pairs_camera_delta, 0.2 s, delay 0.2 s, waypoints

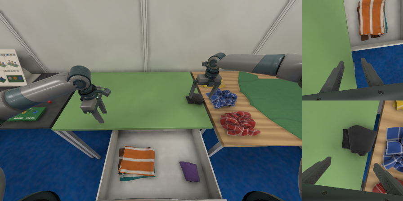R 341 -31 770, 0 67 74, 100 -2 2, 127. L -263 86 609, 0 66 75, 1 75 -66, 51. Base. Head 0 48. Camera 1465, 0 -67 -75

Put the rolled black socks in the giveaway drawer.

R: position x=+5 y=-36 z=+29 rotation rx=+0.4 ry=+0.7 rz=+0.6 | L: position x=+0 y=+0 z=+0 rotation rx=+0.0 ry=+0.1 rz=+0.1 | base forward=-1 left=+0 turn_left=+0.0 | head pan=+0.2 tilt=+0.0
